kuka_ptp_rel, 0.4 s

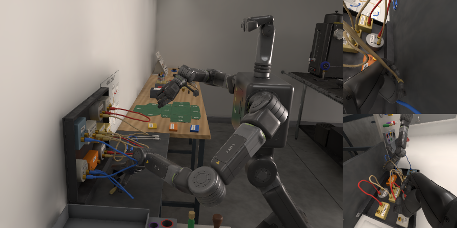R joints 75 72 -65 135 75 -46 -37, 415 -170 1115, 73 0 -69, 0 100 1, 13, tips 17 27 106, 17 67 107, 6 44 74, -10 40 66, -21 39 59. L joints 44 34 -61 91 34 -47 -17, 554 127 841, 44 24 -87, -47 88 0, 8, tips 18 -30 106, 18 -64 108, 7 -43 74, -10 -41 66, -20 -39 59. Torso joints 347. Base. Camera 309 1227 1513, 3 -96 -29, -100 -4 4

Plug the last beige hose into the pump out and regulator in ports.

L: GRIP(0.3)
L: SET_index({index_x 0.0, index_y 4.8, index_z 0.1})
